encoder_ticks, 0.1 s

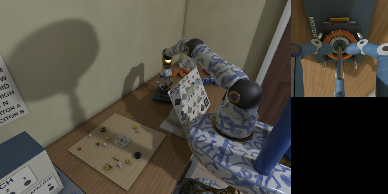R joints 32 68 -6 49 8 65 -27, 578 -346 94, -1 4 -100, 98 -19 -2, 28, tips 0 -21 133, 18 10 133, -21 12 133. Torso joints 590. Base. Camera 64 634 681, 49 -69 -53, -82 -58 0
2412,2827,1980,2602,2138,2789,1746,28,0,-21,133,18,10,133,-21,12,133,590,0,0,2048

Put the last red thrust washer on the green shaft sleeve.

2412,2795,1979,2604,2136,2821,1747,26,0,-21,133,18,10,133,-19,11,134,590,0,0,2048
